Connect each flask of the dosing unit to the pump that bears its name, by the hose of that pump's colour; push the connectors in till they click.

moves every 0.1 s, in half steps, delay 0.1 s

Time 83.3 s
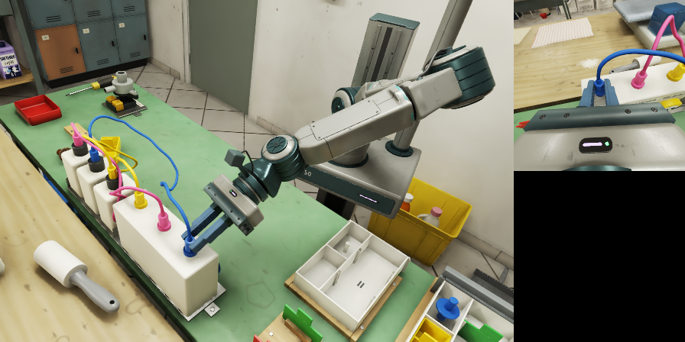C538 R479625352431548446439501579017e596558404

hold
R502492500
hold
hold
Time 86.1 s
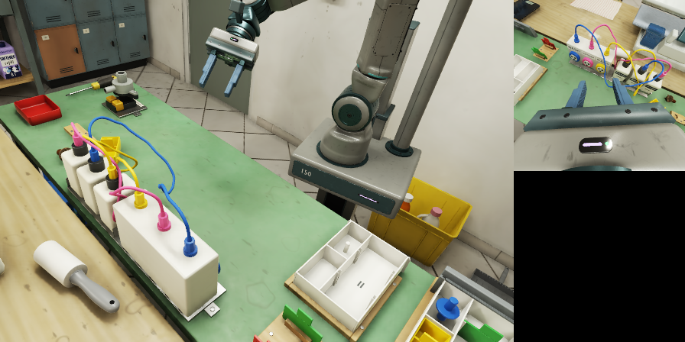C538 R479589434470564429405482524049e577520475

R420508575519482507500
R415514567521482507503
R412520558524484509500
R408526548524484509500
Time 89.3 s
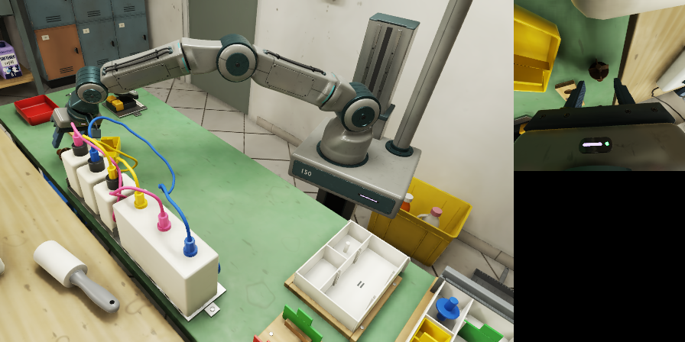C538 R378656454451586512436473428053e491585463

R495530493
R495522495
R497512496
hold
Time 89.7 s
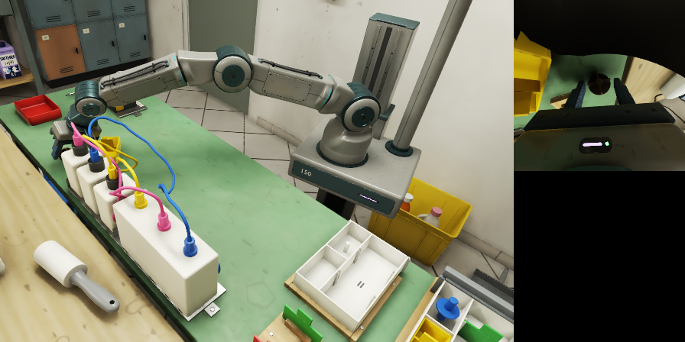C538 R377662452450586512436473428053e490590462

hold
R500500502500500500484
hold
hold
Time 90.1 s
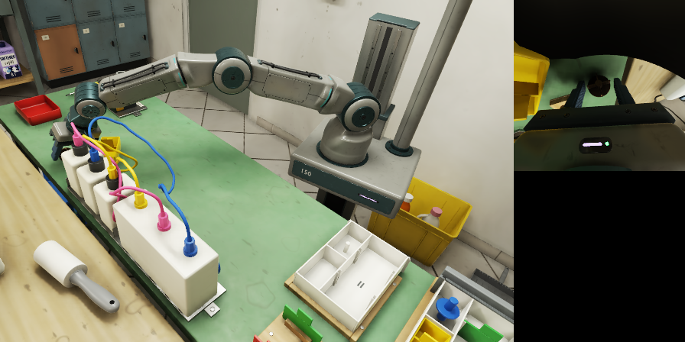C538 R377662452450586512436473428040e490590463

R502500500
hold
R500500500500500500496
hold
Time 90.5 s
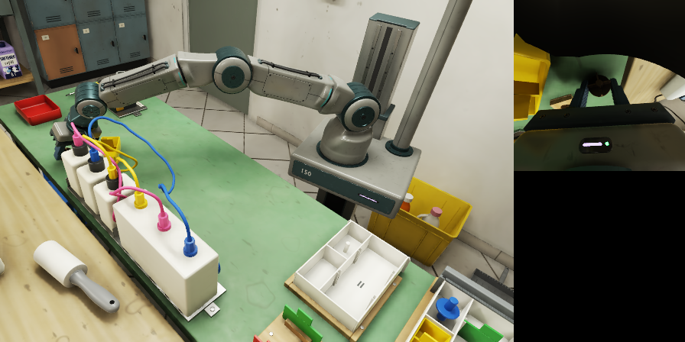C538 R377662452450586512436473428041e490590462

hold
R507484505500500498500
R512468510496502499500
R510466511490508498500
R507478509481516495500
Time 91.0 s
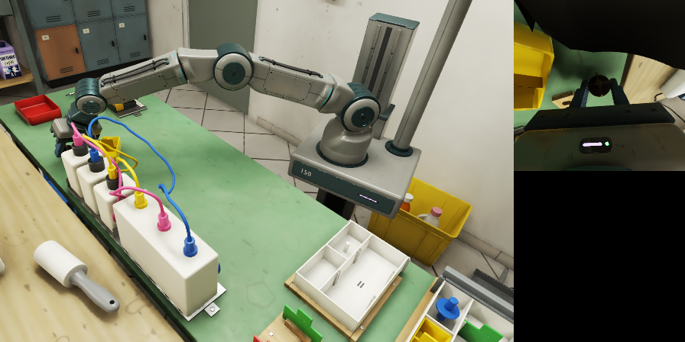C538 R378658454451586510435471430041e491585464

R505484507476520491500
R507480509474522492500
R507482509473522492500
R506482511473522492500
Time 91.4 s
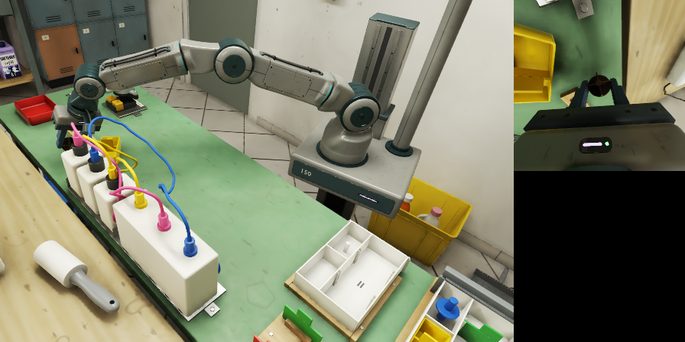C538 R380654455457590502423465446041e490585469

R506482513471522492500
R506482513473522492500
R506484515473522492500
R506486515473522492500
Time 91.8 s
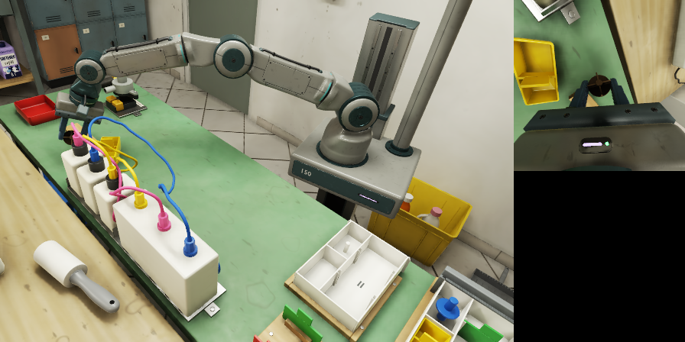C538 R381650458462592490414461468041e490585476

R505486518473522492500
R505486518473522492500
R505490518473522492500
R503490520473522492500
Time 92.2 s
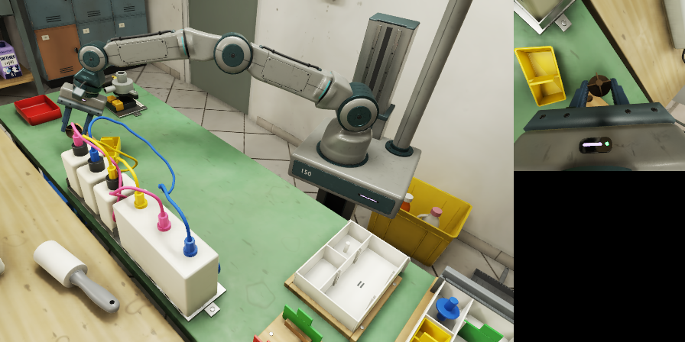C538 R382648461465591477408462492041e490585482

R503492520473522492500
R503494522473522492500
R503492522471522492500
R501492522471522492500
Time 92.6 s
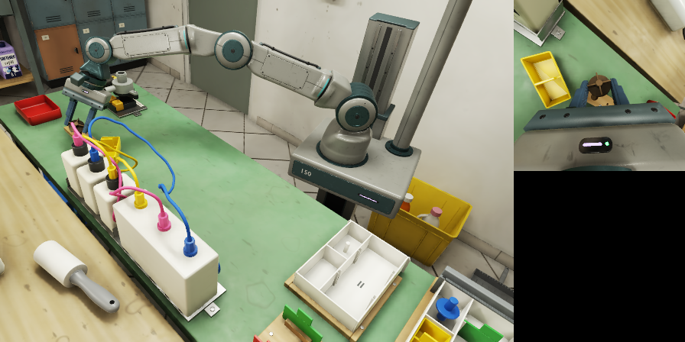C538 R382646466465587465406468515041e491585490

R501496520473522492500
R501496520473522494500
R501496522473522494500
R501498522473522492500
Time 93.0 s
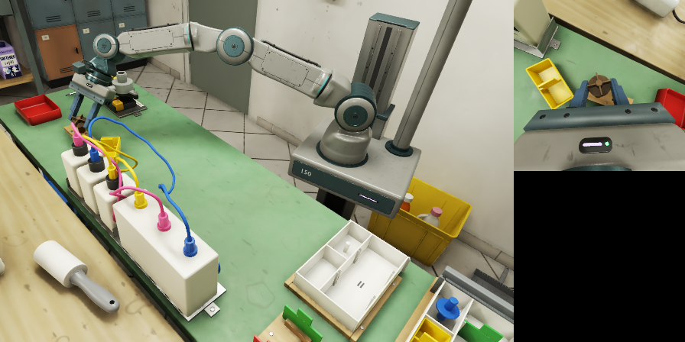C538 R383645470463580453409479536041e492585497

R499504520474520492500
R498508516475520494500
R498508512477518495500
R497512509483514494500
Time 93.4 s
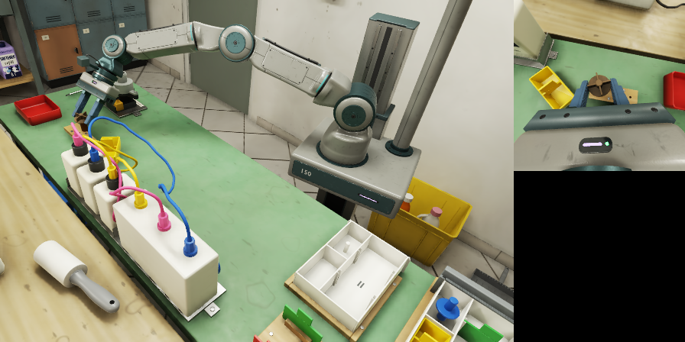C538 R382646474459572445416493553041e493587503

R494516503489508496500
R494520501494504499500
R496514501498502500500
R500508500500502500500
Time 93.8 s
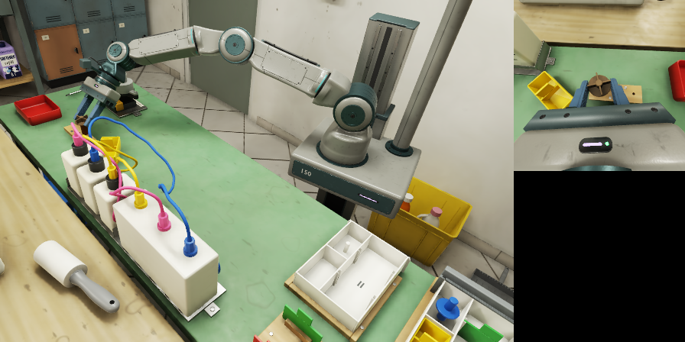C538 R381650475457569442419499558041e492590505

hold
hold
R500500502
hold
hold
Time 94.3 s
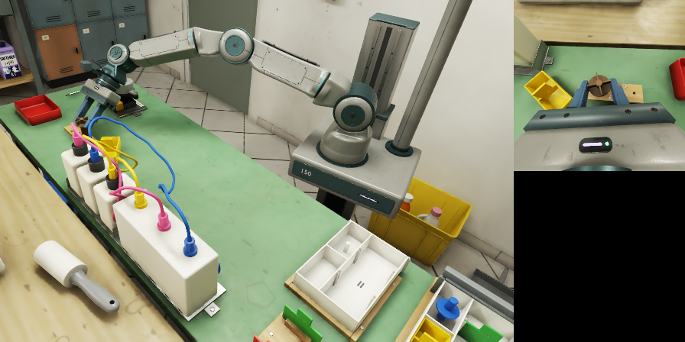C538 R381650475457569442419499559041e492590505

R501502496
R503506491
R501510494
R500510498
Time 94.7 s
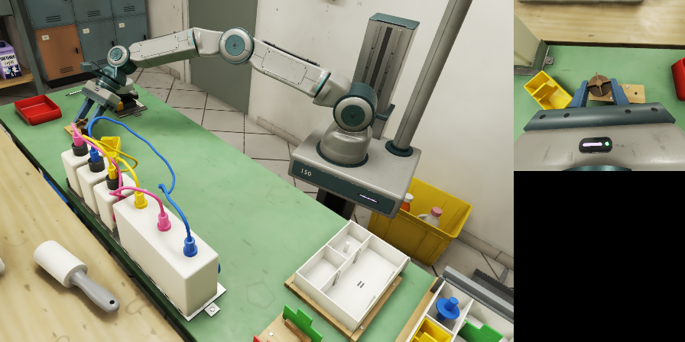C538 R381652474457569442419499559041e492590504

R500510500
R500510500
R500510500
R500510500
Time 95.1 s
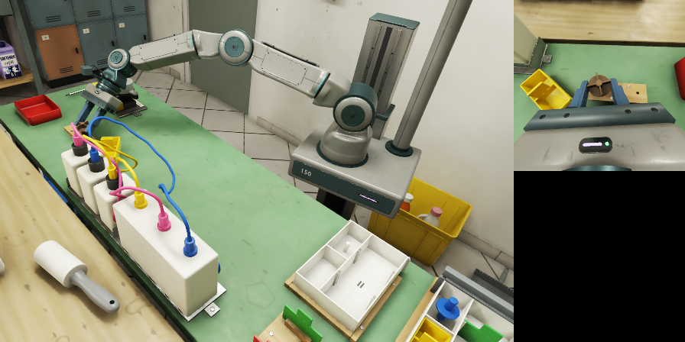C538 R381654474457569442419499559041e492591505

R502506500
R502504500
hold
hold
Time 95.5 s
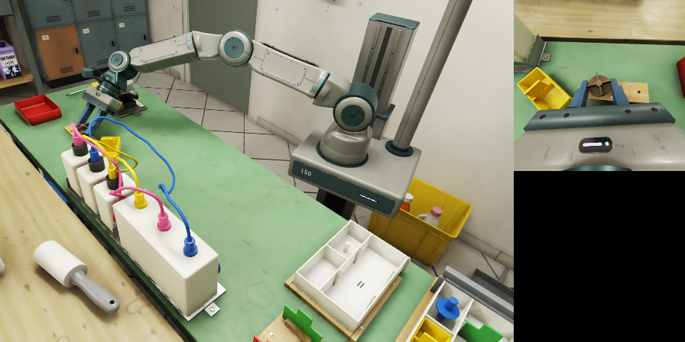C538 R381655474457569442419499559041e492592505

hold
R500500500498500500516
hold
hold
hold
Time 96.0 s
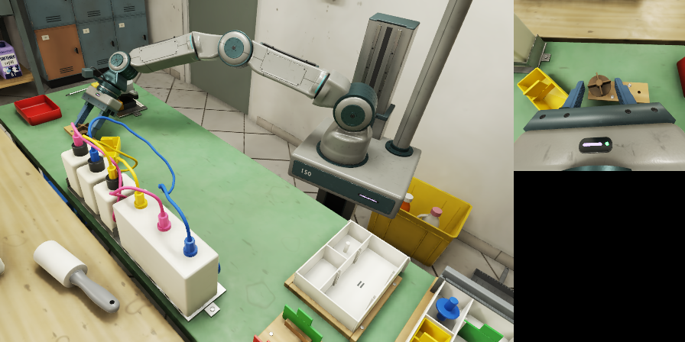C538 R381655474457569442419499559057e492592505

R500500498502506500500
R498500498504518497500
R498500498503528495500
R500502500503532493500
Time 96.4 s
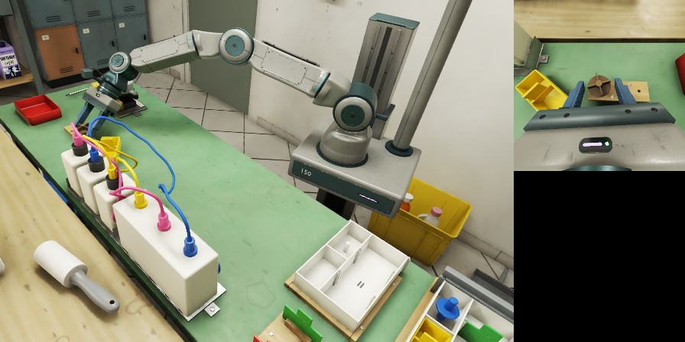C538 R381655474453570447425499566057e493586504

R500502500505534491500
R498500500505536491500
R498500498505536493500
R498502500505534493500
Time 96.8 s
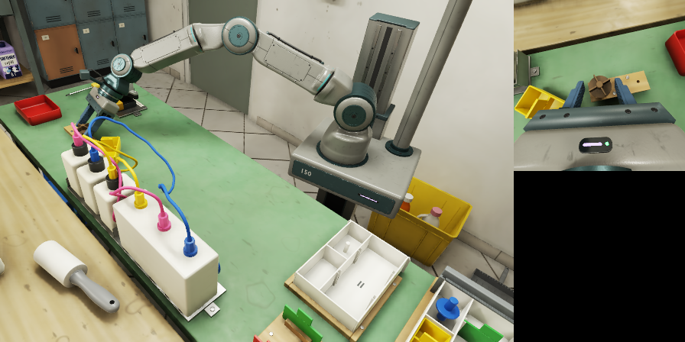C538 R381656474445575463444500583057e495577496

R500502500503534493500
R500504498503536491500
R500502500503536491500
R500502500503536493500
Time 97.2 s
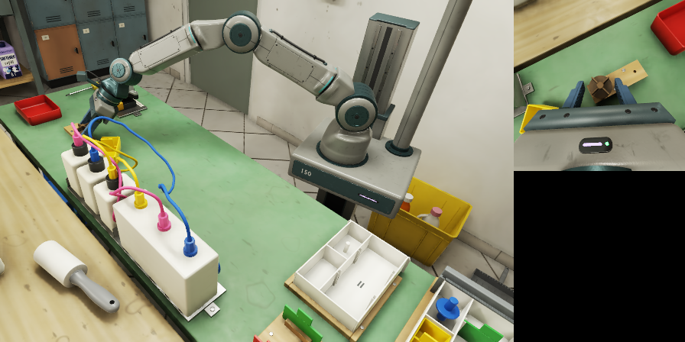C538 R381656475441578480468501595057e495573484

R500500502501536496500
R500500500500536498500
R500502500500534500500
R500502502500532500500
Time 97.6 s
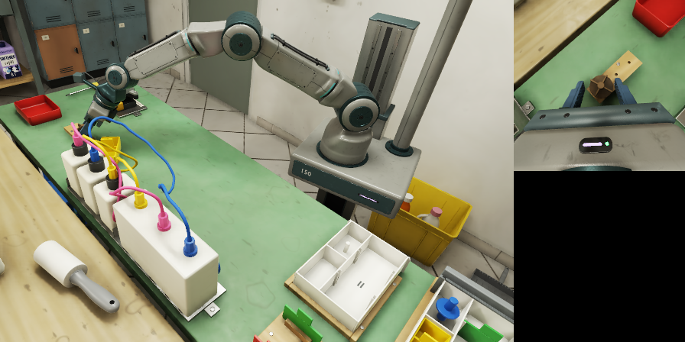C538 R381656475440580496494500600057e496572470

R500502502500528498500
R500502500500522498500
R500502500500514500500
hold
